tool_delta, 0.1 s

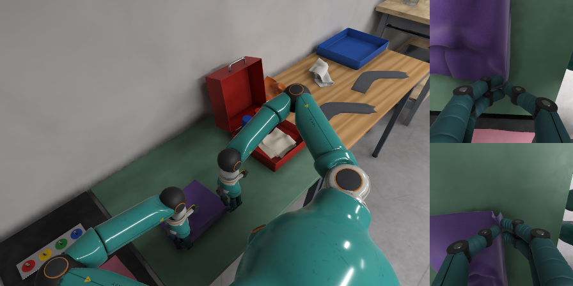R 27 894 589, 0 100 -1, 68 0 -73, 0, tips 0 -11 145, 12 6 146, -12 7 146. L -130 892 448, -1 100 -1, 69 0 -73, 0, tips 0 10 143, 12 -5 146, -12 -1 144. Base. Camera 948, -2 70 71, 100 2 0

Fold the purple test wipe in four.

R499523498499500500537t500481501i500520501m500520501 L500524497500500500536t500519502i500479501m500475503 B500500500
